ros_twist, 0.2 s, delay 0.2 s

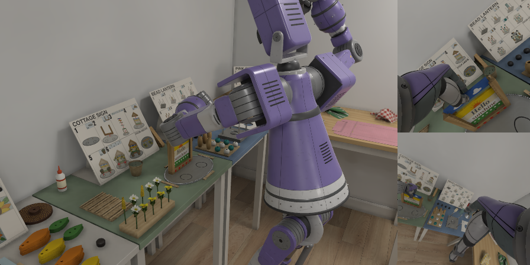R 301 -383 588, 0 0 -100, 100 0 0, 96, tips 15 -12 123, 21 106 124, 4 106 125, -13 107 122. L 562 -9 181, 14 6 -99, -97 -17 -15, 2, tips 15 -39 124, 21 -56 126, 5 -55 125, -10 -40 66. Base. Camera -567 930 799, 67 -63 -39, -68 -73 0

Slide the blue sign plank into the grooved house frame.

right_twist: {linear: {x: 0.000, y: 0.000, z: 0.000}, angular: {x: 0.00, y: 0.00, z: 0.00}}
right_gripper: {position: 0.096}
right_thumb: {thumb_x: 0.000, thumb_y: 0.000, thumb_z: 0.000}
right_index: {index_x: 0.000, index_y: 0.000, index_z: 0.000}
right_middle: {middle_x: 0.000, middle_y: 0.000, middle_z: 0.000}
right_ring: {ring_x: 0.000, ring_y: 0.000, ring_z: 0.000}
left_twist: {linear: {x: 0.000, y: 0.001, z: -0.025}, angular: {x: 0.00, y: 0.00, z: 0.00}}
left_gripper: {position: 0.000}
left_thumb: {thumb_x: 0.000, thumb_y: 0.000, thumb_z: 0.000}
left_index: {index_x: 0.000, index_y: 0.000, index_z: 0.000}
left_middle: {middle_x: 0.000, middle_y: 0.000, middle_z: 0.000}
left_ring: {ring_x: 0.000, ring_y: 0.000, ring_z: 0.000}
cmd_vel: {linear: {x: 0.000, y: 0.000}, angular: {z: 0.00}}
